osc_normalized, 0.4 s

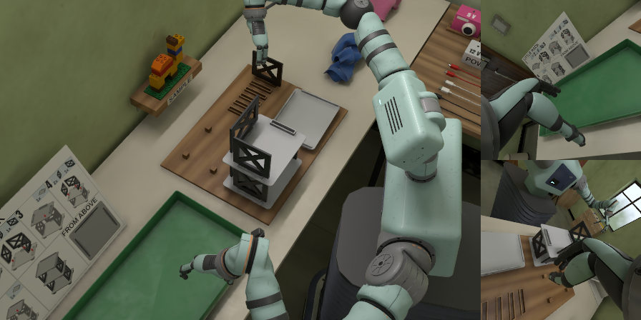R 497 -388 265, 0 3 -100, -32 95 3, 14, tips 12 26 104, 18 52 105, 3 53 105. L 483 284 245, 0 0 -100, -100 0 0, 81, tips 13 10 103, 18 -89 104, 3 -90 105. Base. Camera 308 810 1478, 11 -57 -82, -98 -21 1

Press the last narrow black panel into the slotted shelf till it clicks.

[-0.006, -0.584, -0.108, -0.026, 0.006, -0.662, 0.64, 0.000, 0.000, 0.000, 0.000, 0.000, 0.000, 0.000, 0.000, 0.000, 0.000, -0.002, 0.001, 0.000, 0.000, 0.000, -1.00, 0.000, 0.000, 0.000, 0.000, 0.000, 0.000, 0.000, 0.000, 0.000, 0.000, 0.000, 0.000]
